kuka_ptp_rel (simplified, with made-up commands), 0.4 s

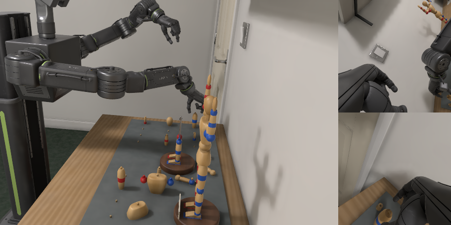R joints 86 4 -88 55 69 -54 44, 667 78 90, -5 16 -99, 96 28 0, 27, tips 12 12 105, 12 67 105, 5 36 62, -8 34 55, -18 33 50. L joints 116 56 -82 109 83 -63 17, 542 168 371, 42 1 -91, -72 61 -33, 17, tips 13 -19 104, 12 -60 105, 6 -37 62, -8 -33 55, -18 -33 50. Torso joints 586. Base. Camera 671 -1070 538, -10 92 -38, 99 13 6

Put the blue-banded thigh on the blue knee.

R: PTP_REL {A1 -1.23, A2 0.00, A3 -0.40, A4 -0.18, A5 -0.86, A6 1.10, A7 0.23}
R: GRIP(21.7)
R: SET_thumb({thumb_x -0.1, thumb_y 3.9, thumb_z 0.0})
R: SET_index({index_x -0.1, index_y -5.5, index_z -0.1})
L: GRIP(17.0)
